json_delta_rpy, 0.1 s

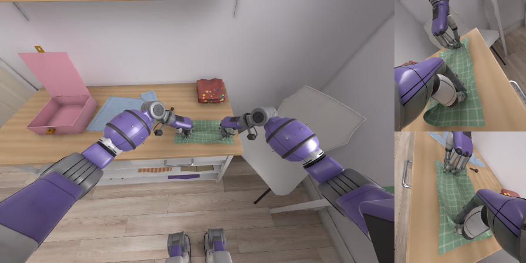R 503 -178 758, 0 1 -100, 62 78 0, 0, tips 15 39 124, 21 53 126, 6 55 125, -13 53 122. L 517 21 759, 0 0 -100, -18 98 0, 0, tips 14 -43 122, 22 -54 126, 4 -53 124, -13 -54 123. Base. Head -5 55. Camera 156 -6 1308, 57 -5 -82, -9 -100 0

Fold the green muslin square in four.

{"right": {"position": {"x": -2.0, "y": -2.3, "z": -0.1}, "grip": 0.48, "thumb": {"thumb_x": 0.1, "thumb_y": -7.1, "thumb_z": 0.3}, "index": {"index_x": -0.2, "index_y": 5.5, "index_z": -0.3}, "middle": {"middle_x": -0.2, "middle_y": 3.0, "middle_z": -0.5}, "ring": {"ring_x": 0.8, "ring_y": 1.2, "ring_z": -0.8}}, "left": {"position": {"x": -0.8, "y": 2.8, "z": -0.1}, "grip": 0.47, "thumb": {"thumb_x": 0.1, "thumb_y": 7.4, "thumb_z": -0.1}, "index": {"index_x": -0.1, "index_y": -3.9, "index_z": -0.4}, "middle": {"middle_x": 0.1, "middle_y": -4.6, "middle_z": -0.1}, "ring": {"ring_x": 0.9, "ring_y": -0.8, "ring_z": -0.8}}}
